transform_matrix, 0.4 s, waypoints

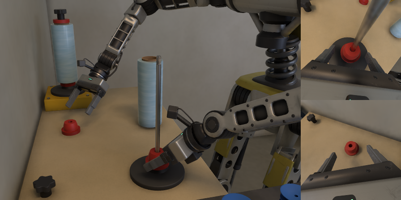R 548 -355 77, 68 30 -67, 40 -91 0, 94. L 444 26 53, 34 -67 -67, -89 -45 0, 94. Base. Camera 787 581 470, -46 -81 -36, -87 49 0
right matrix: 0.615 0.405 0.677 0.548 0.273 -0.914 0.299 -0.355 0.740 0.001 -0.673 0.077; gripper: 0.094
left matrix: 0.299 -0.893 0.335 0.444 -0.596 -0.449 -0.666 0.026 0.745 -0.001 -0.667 0.053; gripper: 0.094
base: 0.000 0.000 0.000

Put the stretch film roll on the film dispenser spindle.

right matrix: 0.615 0.405 0.677 0.548 0.274 -0.914 0.298 -0.355 0.740 0.002 -0.673 0.077
left matrix: 0.258 -0.917 0.305 0.398 -0.593 -0.400 -0.699 0.056 0.763 0.000 -0.646 0.091
